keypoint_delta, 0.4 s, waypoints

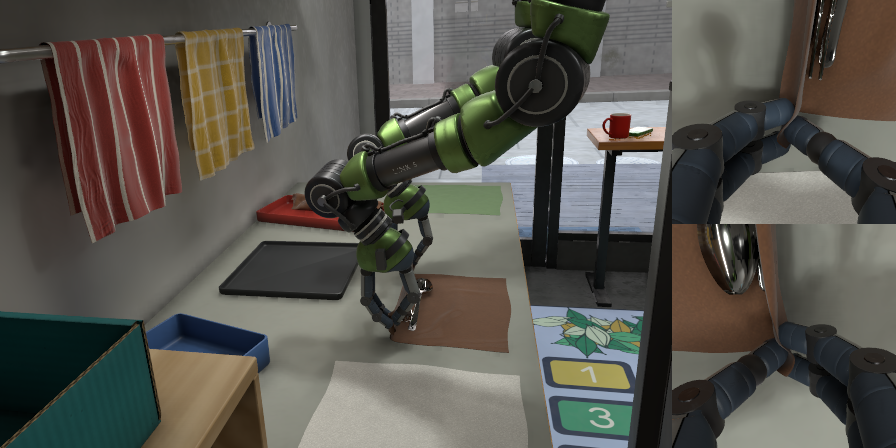R 123 469 1109, 5 100 -1, -97 5 23, 0, tips 0 -6 147, 12 4 147, -12 6 148. L 60 468 863, 5 100 -1, 97 -5 -23, 0, tips 0 9 145, 12 -3 147, -12 -2 146. Base. Camera 515, -2 33 94, 100 6 0

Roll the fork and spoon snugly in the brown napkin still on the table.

R523499496502501500502501500t500516492i500489495m500487494 L522500493501499499502499499t500487494i500510496m500509496 B500501500
